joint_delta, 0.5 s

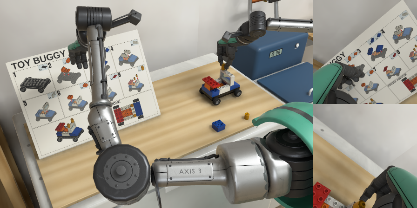R joints 95 35 -86 92 56 -71 61, 614 -85 123, 2 2 -100, 100 2 2, 3, tips 15 33 124, 16 59 125, 7 45 63, -10 43 56, -22 41 51. L joints 87 71 -49 93 76 -86 17, 541 407 284, 0 0 -100, -100 0 0, 96, tips 15 12 123, 21 -106 124, 4 -106 125, -13 -107 122, -28 -104 102. Torso joints 242. Base. Camera -209 610 759, 71 -36 -61, -47 -88 -3

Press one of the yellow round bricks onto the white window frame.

R494499498499494506503497t501513496i502487495m500500500r500500500l501499501 L501498500498499500500500 B500500500
